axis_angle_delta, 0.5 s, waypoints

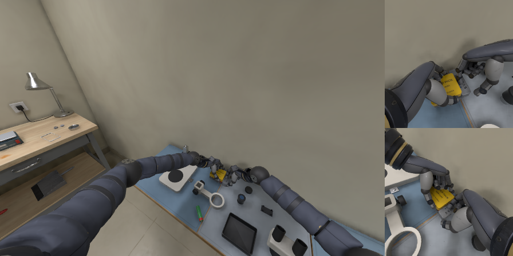R 605 -48 41, -13 36 -92, 97 22 -5, 21, tips 15 21 124, 15 70 124, 6 43 75, -10 40 66, -21 39 60. L 638 -8 39, -18 -54 -82, -94 33 -2, 41, tips 17 -10 125, 15 -87 128, 6 -45 63, -10 -43 56, -22 -42 51. Camera 129 24 677, 81 23 -55, 27 -96 0

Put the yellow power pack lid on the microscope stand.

right position: -0.1 -0.1 0.1; rotation: -0.38 0.93 0.03 2.4; gripper: 5.3; thumb: 0.0 -1.2 0.0; index: -0.1 3.9 -0.3; middle: 0.0 0.0 0.0; ring: 0.0 0.0 0.0; little: 0.0 0.0 0.0
left position: -1.0 2.6 2.9; rotation: 0.09 0.81 -0.58 0.3; gripper: 2.7; thumb: -0.1 -1.3 0.0; index: 0.1 1.2 0.1; middle: 0.0 0.0 0.0; ring: 0.0 0.0 0.0; little: 0.0 0.0 0.0
